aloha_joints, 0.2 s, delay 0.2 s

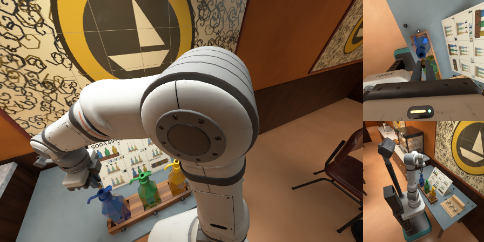R joints -56 8 115 -1 57 -27, 297 353 1110, 1 0 -100, 99 -11 1, 9. Torso joints 538. Base. Camera 4 126 1578, 73 -21 -65, -28 -96 0
[-0.985, 0.132, 2.004, -0.012, 0.994, -0.470, 0.08, 0.538, 0.000, 0.000, 0.000]

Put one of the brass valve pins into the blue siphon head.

[-1.000, 0.154, 2.029, -0.006, 0.948, -0.458, 0.06, 0.538, 0.000, 0.000, 0.000]
